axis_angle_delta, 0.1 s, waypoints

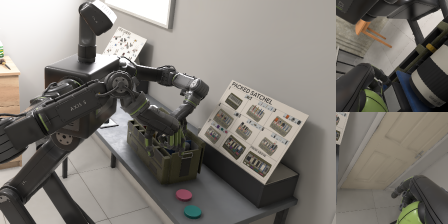R 421 -350 364, 17 3 -98, 97 17 17, 41, tips 15 8 124, 15 85 126, 6 44 74, -10 41 66, -22 39 59. L 363 158 167, 17 -17 -97, 74 67 1, 38, tips 16 -10 125, 15 -81 126, 6 -45 63, -10 -43 56, -22 -42 51. Base. Camera 567 -1155 814, -18 91 -38, 96 24 12

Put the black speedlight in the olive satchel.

right position: 0.0 0.0 0.0; gripper: 4.2; thumb: 0.0 0.0 0.0; index: 0.0 0.0 0.0; middle: 0.0 0.0 0.0; ring: 0.0 0.0 0.0; little: 0.0 0.0 -0.1
left position: 0.0 0.0 0.1; rotation: -0.76 -0.64 -0.07 0.9; gripper: 4.4; thumb: -0.1 0.5 0.0; index: 0.0 -0.5 0.0; middle: 0.0 0.0 0.0; ring: 0.0 0.1 0.1; little: 0.1 0.1 0.1
base: 0.0 0.0 0.0
